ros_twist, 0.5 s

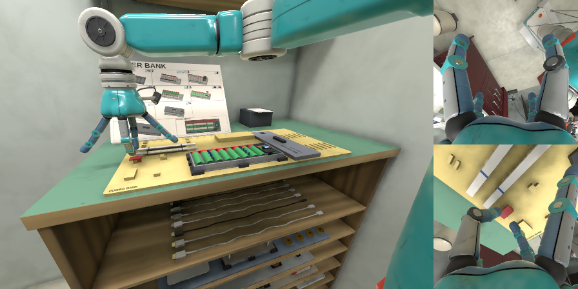R 517 -130 44, -1 0 -100, -91 40 0, 22, tips 0 -18 123, 94 0 111, 0 18 123, -92 0 112. L 387 290 431, 0 0 -100, 0 -100 0, 126, tips 0 73 123, 73 0 123, 0 -73 123, -73 0 123. Base. Head -41 21. Camera 148 -62 174, 70 -62 -35, -66 -75 0

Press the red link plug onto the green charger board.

right_twist: {linear: {x: -0.001, y: 0.000, z: -0.023}, angular: {x: 0.00, y: 0.00, z: 0.00}}
right_gripper: {position: 0.022}
right_thumb: {thumb_x: 0.000, thumb_y: 0.000, thumb_z: 0.000}
right_index: {index_x: 0.000, index_y: 0.000, index_z: 0.000}
right_middle: {middle_x: 0.000, middle_y: 0.000, middle_z: 0.000}
right_ring: {ring_x: 0.000, ring_y: 0.000, ring_z: 0.000}
left_twist: {linear: {x: 0.000, y: 0.000, z: 0.000}, angular: {x: 0.00, y: 0.00, z: 0.00}}
left_gripper: {position: 0.126}
left_thumb: {thumb_x: 0.000, thumb_y: 0.000, thumb_z: 0.000}
left_index: {index_x: 0.000, index_y: 0.000, index_z: 0.000}
left_middle: {middle_x: 0.000, middle_y: 0.000, middle_z: 0.000}
left_ring: {ring_x: 0.000, ring_y: 0.000, ring_z: 0.000}
cmd_vel: {linear: {x: 0.000, y: 0.000}, angular: {z: 0.000}}
head: {pan: 0.00, tilt: 0.00}
